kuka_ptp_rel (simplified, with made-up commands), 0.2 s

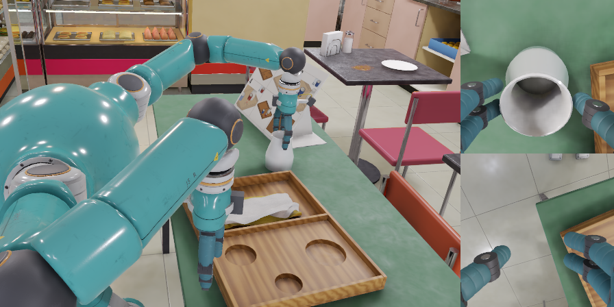R joints 121 101 -59 133 122 -100 -25, 343 -270 995, 0 2 -100, 1 100 2, 52, tips 0 -35 146, 12 34 147, -12 34 146. L joints 101 94 -65 98 -79 93 -53, 506 403 898, 0 1 -100, 13 -99 -1, 67, tips 0 44 145, 12 -41 147, -12 -39 147. Torso joints 359. Base. Camera 373 -799 1466, -1 88 -47, 100 5 6

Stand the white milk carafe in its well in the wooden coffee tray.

R: GRIP(52.3)
L: GRIP(57.7)
L: SET_thumb({thumb_x 0.0, thumb_y -1.8, thumb_z 0.0})
L: SET_index({index_x 0.0, index_y 2.8, index_z 0.0})
L: SET_middle({middle_x 0.0, middle_y 2.7, middle_z 0.0})
